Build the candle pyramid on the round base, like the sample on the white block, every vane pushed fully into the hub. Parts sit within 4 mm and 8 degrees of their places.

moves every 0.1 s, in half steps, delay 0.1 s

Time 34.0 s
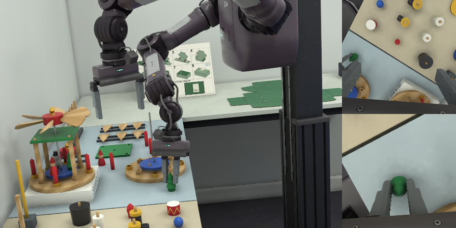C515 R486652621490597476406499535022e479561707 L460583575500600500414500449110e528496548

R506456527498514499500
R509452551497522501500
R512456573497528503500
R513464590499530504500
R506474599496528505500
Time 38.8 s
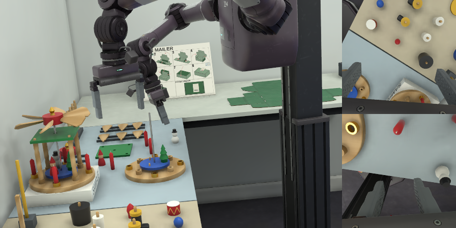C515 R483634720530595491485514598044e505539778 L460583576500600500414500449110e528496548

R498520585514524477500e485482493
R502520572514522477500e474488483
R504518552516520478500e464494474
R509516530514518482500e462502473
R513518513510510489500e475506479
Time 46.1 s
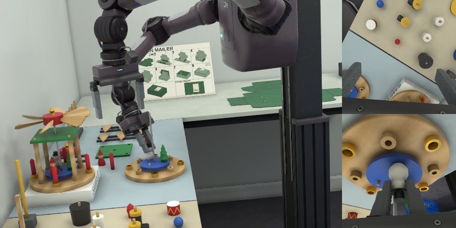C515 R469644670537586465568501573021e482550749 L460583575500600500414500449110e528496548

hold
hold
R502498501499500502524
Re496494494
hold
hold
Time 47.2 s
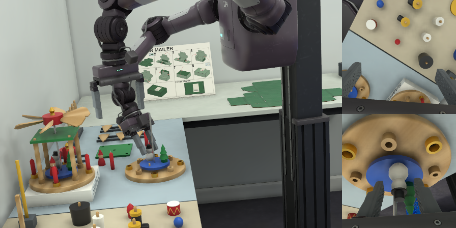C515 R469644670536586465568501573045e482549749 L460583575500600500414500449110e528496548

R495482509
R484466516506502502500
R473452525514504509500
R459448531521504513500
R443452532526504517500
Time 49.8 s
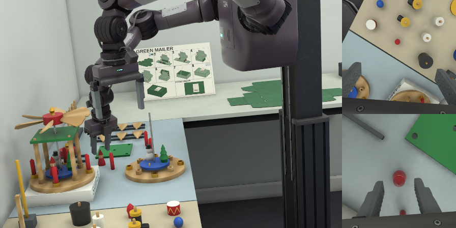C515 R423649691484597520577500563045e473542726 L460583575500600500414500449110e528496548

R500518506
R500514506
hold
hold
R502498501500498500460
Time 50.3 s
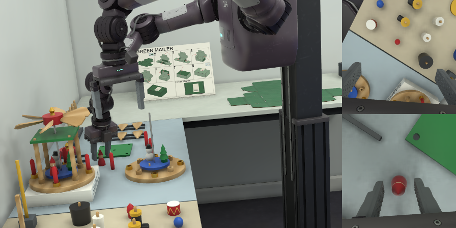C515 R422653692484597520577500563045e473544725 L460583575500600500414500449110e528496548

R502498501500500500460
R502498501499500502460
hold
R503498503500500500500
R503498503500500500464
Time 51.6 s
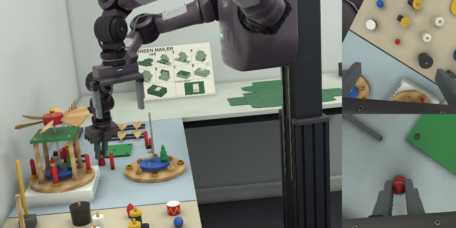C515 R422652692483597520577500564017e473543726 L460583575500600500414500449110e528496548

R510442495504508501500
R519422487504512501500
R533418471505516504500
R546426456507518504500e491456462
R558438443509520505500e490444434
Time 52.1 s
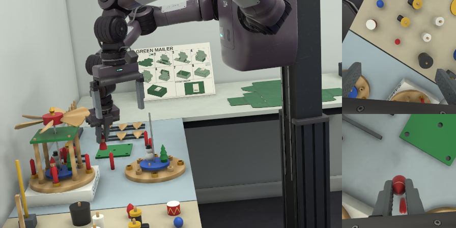C515 R428633685483595526584500554017e472533725 L460583576500600500414500449110e528496548

R564452437509522505500e495448418 Le492502506
R568472432508524502500e502460408
R569488430506524502500e510470398
R571508430504524499500e517484394
R571522435503522499500e521496410
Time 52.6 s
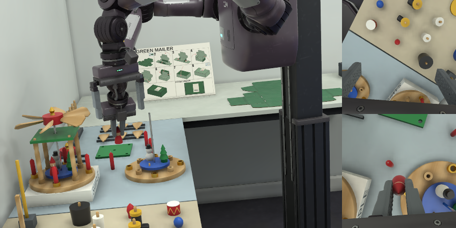C515 R447627666488593536594499534017e473522700 L460583575500600500414500449110e528496548

R576530453496514499500e512510449
R578536473490508497500e501520492
R575538490484502497500e494518519
R563536501482498496500e488518538
R537530501486498498500e491518527
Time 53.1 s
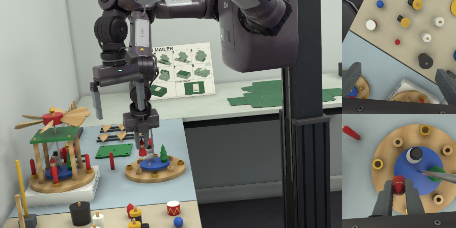C515 R467637658492596527596500528017e473525698 L460583575500600500414500449110e528496548

R515526500
R504516499
hold
hold
hold
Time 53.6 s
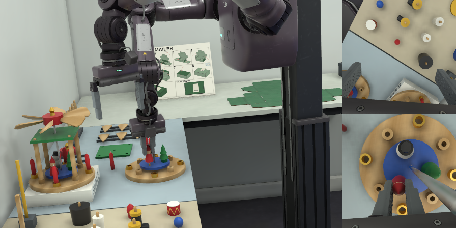C515 R468641658492596525596500528017e473528698 L460583575500600500414500449110e528496548

hold
hold
R501498503
R501498504
hold
hold
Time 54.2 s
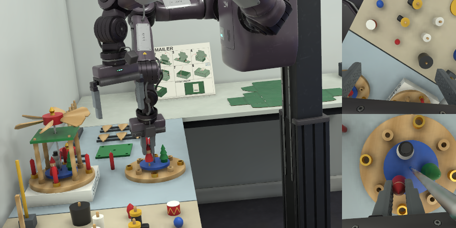C515 R468640658492596525596501528017e473527699 L460583575500600500414500449110e528496548

hold
R502502501
R502504501
R502506501
R502508501
R501510503
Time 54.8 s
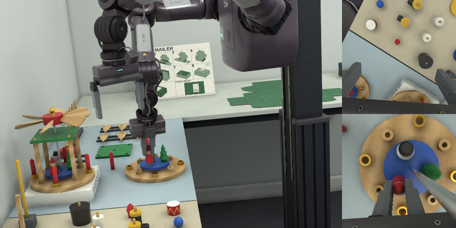C515 R468642658492596525596500528017e473529698 L460583575500600500414500449110e528496548

R501512503
R501512503
R501510503
hold
R504500501
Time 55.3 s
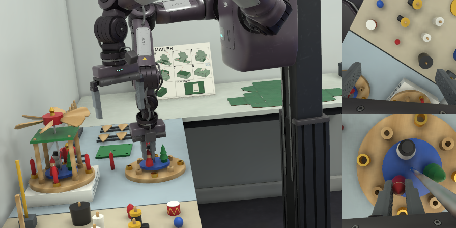C515 R468645658492596525596500528017e473531697 L460583575500600500414500449110e528496548

hold
hold
R501500503501500498527
hold
hold
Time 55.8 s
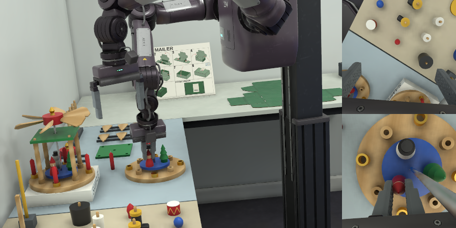C515 R468645658493596525596500528017e473531697 L460583575500600500414500449110e528496548

hold
hold
hold
hold
hold
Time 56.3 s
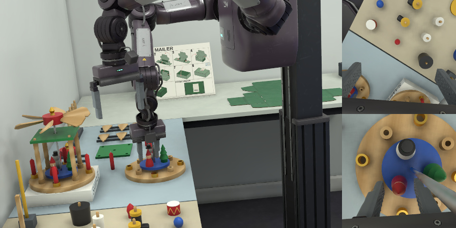C515 R468645658493596525596500528044e473531697 L460583575500600500414500449110e528496548

R502496501
R503484499
R504470495497502501500
R506448494494510500500
R509432497492518499500
R513428513490524499500e495456549
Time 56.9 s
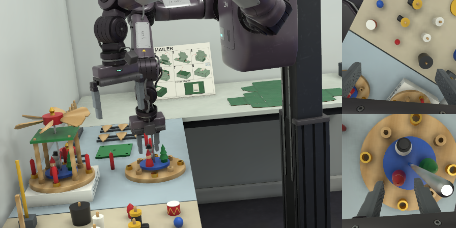C515 R469634656494597522598501521044e472525702 L460583575500600500414500449110e528496548

R515432532488528498492e494460570
R515446559488532498500e496472597
R512464581486532498500e505480621
R505486596486530498500
R495504601485530500500
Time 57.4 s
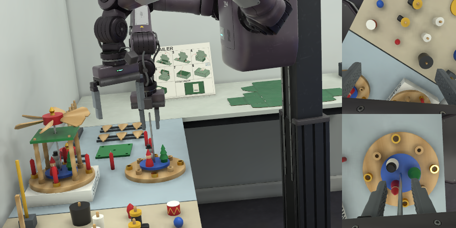C515 R472622674500599510600501492036e474517731 L460583575500600500414500449110e528496548

R491522600487526500500
R488534601492522499500
R487540599494516500500
R486544594496512501500e548532580
R488542582497514501500e543538562
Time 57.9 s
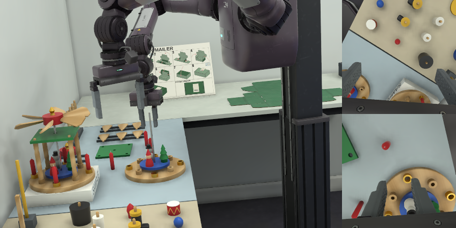C515 R468631701501600501596499473036e486524761 L460583575500600500414500449110e528496548

R491540567497516503500e538538550
R497534537499512504500e523530526
R501524511
R503514499
hold
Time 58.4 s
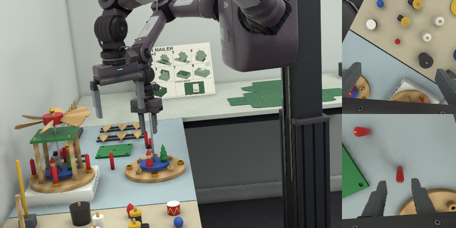C515 R467640710500600500594500465036e492531768 L460583576500600500414500449110e528496548

hold
R502498501
hold
hold
R503498499
hold
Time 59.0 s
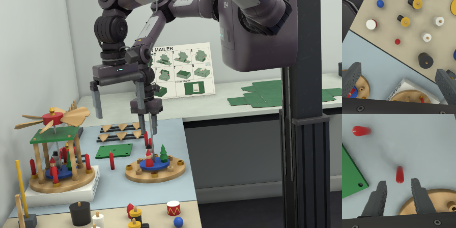C515 R467640710500600500594500465036e492531767 L460583576500600500414500449110e528496548

R501498498
hold
hold
hold
R504508499
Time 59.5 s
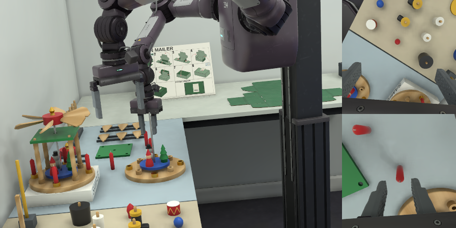C515 R467640710500600500594500465036e492531767 L460583575500600500414500449110e528496548

R504520499
R504530499
R503536499
R502534501
R502528501
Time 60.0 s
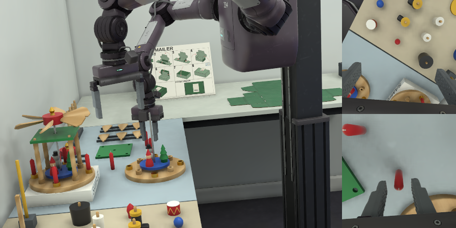C515 R467648710500600500594500465036e490535765 L460583575500600500414500449110e528496548

R503520499
R503514499
hold
R502502501
R502500501500500500464
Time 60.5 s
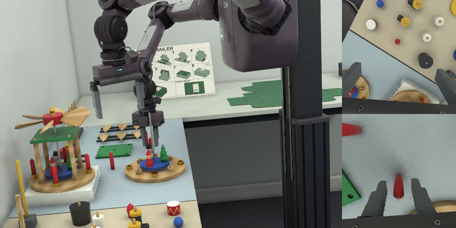C515 R467652710500600500594500465036e489536764 L460583575500600500414500449110e528496548

R502498501
hold
hold
hold
hold
hold
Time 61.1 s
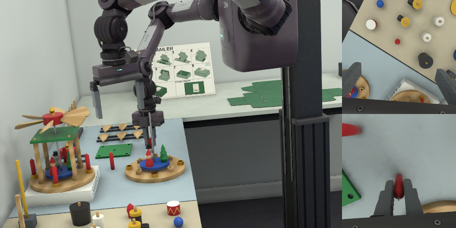C515 R467652710500600500594500465013e489536764 L460583575500600500414500449110e528496548

hold
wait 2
R503488499
R502474492500502500500
R507464471502504501500
R511458445502506501500e472488464
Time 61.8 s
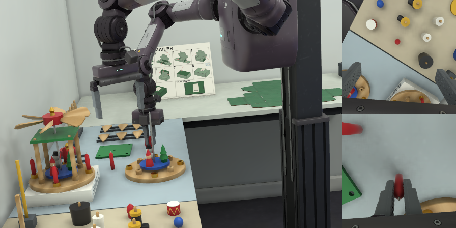C515 R467648708500600500593500464013e489535764 L460583576500600500414500449110e528496548

R515460427504512501500e460490447
R517468419504516501500e458498440
R516482430500514500500e468508448
R513494445496510499500e480510464
R509508471496506499500e490510480
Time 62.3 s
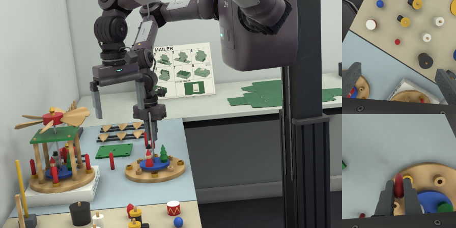C515 R471640689499600502589501454013e480535751 L460583575500600500414500449110e528496548

R504518493
R501514503
R501504503
hold
hold
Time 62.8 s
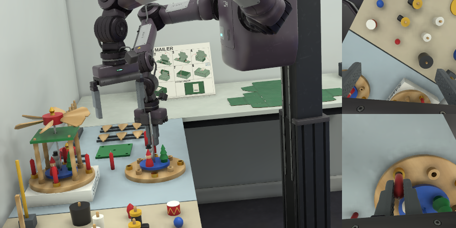C515 R471643687500600501588500452013e480536750 L460583575500600500414500449110e528496548

R502504501
R502510501498500499500
R502514501
R502514501
R500514500
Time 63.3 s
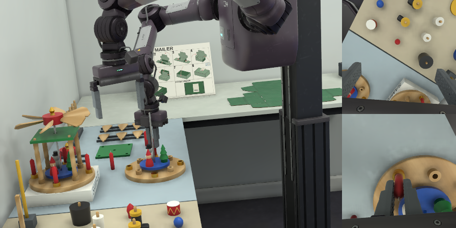C515 R471646686500600500588500452013e480538749 L460583575500600500414500449110e528496548

R502512501
R502508501
R502502501
hold
hold
R502500501500500500523
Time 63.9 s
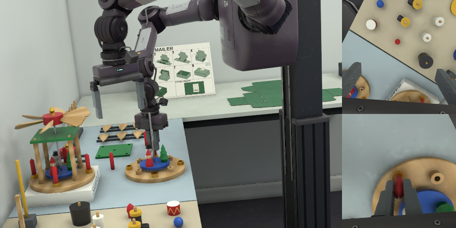C515 R471648686500600500588500452013e480539749 L460583575500600500414500449110e528496548

hold
hold
hold
hold
hold
R502492501
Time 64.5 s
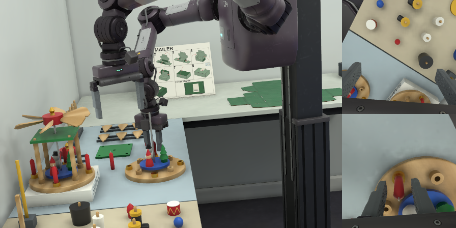C515 R471648686500600500588500452036e480539749 L460583575500600500414500449110e528496548

R502480501
R502460501500502500500
R502442501500504500500
R498440518502506501500e507466519
R495452549503510499500e519466538
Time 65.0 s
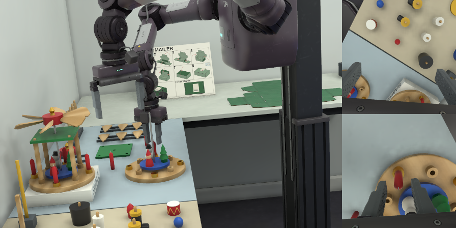C515 R471638687500600500587500451036e481533752 L460583575500600500414500449110e528496548

R486470575503512499500
R483488593500508500500
R480502601
R480506601499502502500
R480510596
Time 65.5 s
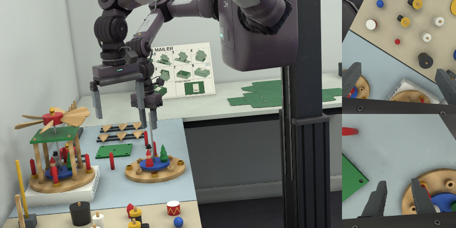C515 R467633710500600501583500445036e495530771 L460583576500600500414500449110e528496548

R480512596500502500500e545496537
R483512587500502500500
R484510568499504502500
R492514546500504500500
R498520518
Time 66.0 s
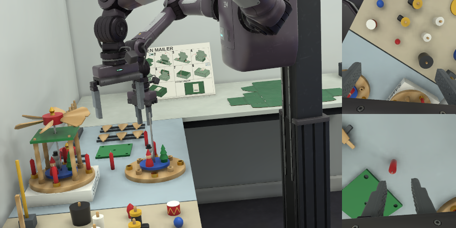C515 R461637733500600500582500442036e506530779 L460583576500600500414500449110e528496548

R501518503
hold
hold
hold
R503498499
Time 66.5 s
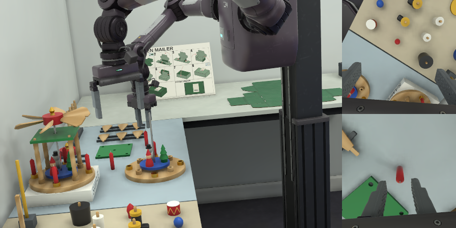C515 R461640734500600500581500442036e505531779 L460583576500600500414500449110e528496548

hold
hold
hold
R503498497
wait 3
R502508501
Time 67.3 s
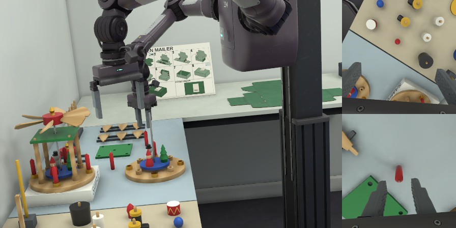C515 R461640734500600500581500442036e505531779 L460583576500600500414500449110e528496548

R502520501
R503530499
R503534499
R503532499
R502528501
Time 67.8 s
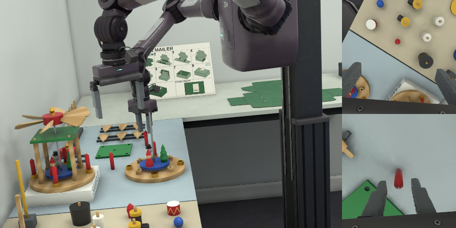C515 R461646733500600500582500442036e503533777 L460583576500600500414500449110e528496548

R502520501
R502514501
hold
hold
R503498499499500502464
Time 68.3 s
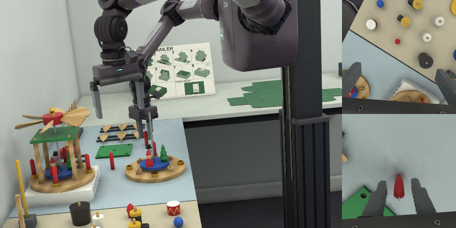C515 R461652734500600500581500442036e501535775 L460583576500600500414500449110e528496548

hold
hold
hold
hold
hold
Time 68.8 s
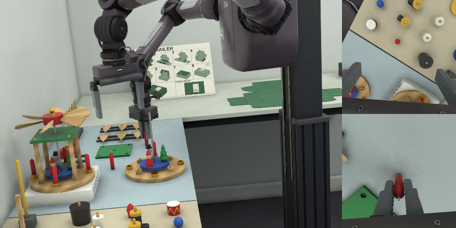C515 R461652734500600500581500442013e502535776 L460583576500600500414500449110e528496548

hold
hold
R503486499
R507472492e498486499
R520464464500502500500
R533462435
